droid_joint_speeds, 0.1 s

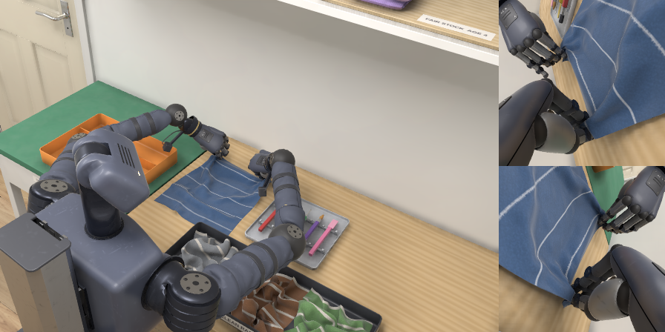R joints 76 7 -72 50 87 -48 -72, 728 54 34, 55 4 -83, -7 100 0, 0, tips 15 40 124, 22 51 126, 6 44 124, -12 47 122, -28 88 110. L joints 71 42 -67 66 100 -52 -85, 716 240 34, 55 4 -83, -7 100 0, 0, tips 16 -39 125, 22 -51 126, 5 -50 127, -12 -47 122, -28 -49 109. Torso joints 545. Camera -437 -707 1183, 64 45 -62, 61 -79 5

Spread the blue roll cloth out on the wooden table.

[-0.01, -0.04, 0.03, -0.10, 0.03, 0.01, -0.09, 1.00, 0.000, 0.000, 0.000, 0.000, 0.000, 0.000, 0.000, 0.000, 0.000, 0.000, 0.000, 0.000, 0.000, 0.000, 0.000, 0.00, -0.04, 0.01, -0.08, 0.01, 0.00, -0.05, 1.00, 0.000, 0.000, 0.000, 0.000, 0.000, 0.000, 0.000, 0.000, 0.000, 0.000, 0.000, 0.000, 0.000, 0.000, 0.000, 0.001]
